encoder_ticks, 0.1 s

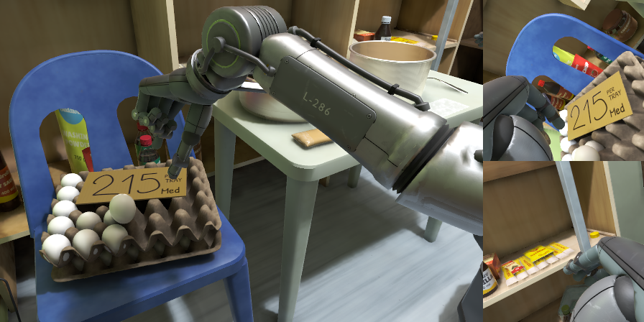R joints -7 59 122 8 -49 115, 598 -535 658, 75 33 -57, 52 -83 19, 114, tips 18 -13 147, 25 124 148, 5 125 149, -15 125 145, -33 123 122. L joints 26 64 76 56 -61 -26, 694 729 677, 18 37 -91, -96 25 -9, 43, tips 18 -14 148, 18 -98 149, 7 -52 89, -12 -48 79, -26 -46 71. Torso joints 410. Camera 257 972 965, 62 -58 -53, -68 -73 0
1970,2723,3432,2134,1490,3352,114,18,-13,147,25,124,148,5,125,149,-15,125,145,-33,123,122,2341,2778,2918,2683,1354,1752,43,18,-14,148,18,-98,149,7,-52,89,-12,-48,79,-26,-46,71,410

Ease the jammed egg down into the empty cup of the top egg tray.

1970,2723,3432,2134,1490,3352,114,18,-13,147,25,124,148,5,125,149,-15,125,145,-33,123,122,2388,2731,2801,2700,1389,1528,43,18,-14,148,18,-98,149,7,-52,89,-12,-48,79,-25,-47,71,410
